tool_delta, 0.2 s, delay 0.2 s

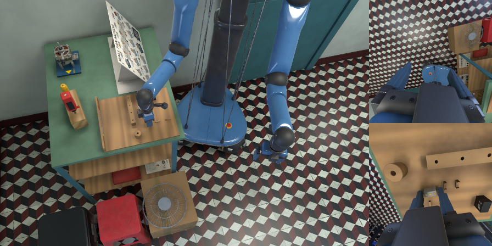R -130 1326 695, 1 100 0, -32 0 95, 39. L 411 1199 453, 0 100 0, -99 0 15, 94. Base. Camera 1356, 4 89 46, 100 -4 0

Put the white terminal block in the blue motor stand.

R500500500500500500461 L500500500 B500500500
